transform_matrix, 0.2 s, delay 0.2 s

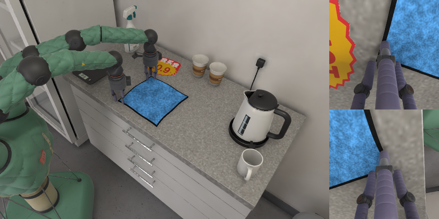R 550 190 16, 1 0 -100, -49 -87 -1, 34. L 716 360 16, 0 0 -100, 1 -100 0, 34. Camera 670 -726 906, 8 68 -73, 99 -10 2
right matrix: 0.872 -0.490 0.005 0.550 -0.490 -0.872 0.004 0.190 0.003 -0.006 -1.000 0.016; gripper: 0.034
left matrix: 1.000 0.008 -0.003 0.716 0.008 -1.000 0.000 0.360 -0.003 0.000 -1.000 0.016; gripper: 0.034

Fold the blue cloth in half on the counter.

right matrix: 0.872 -0.489 0.004 0.552 -0.489 -0.872 0.003 0.191 0.002 -0.005 -1.000 0.012; gripper: 0.017
left matrix: 1.000 0.008 -0.005 0.715 0.008 -1.000 0.001 0.358 -0.005 -0.001 -1.000 0.012; gripper: 0.024
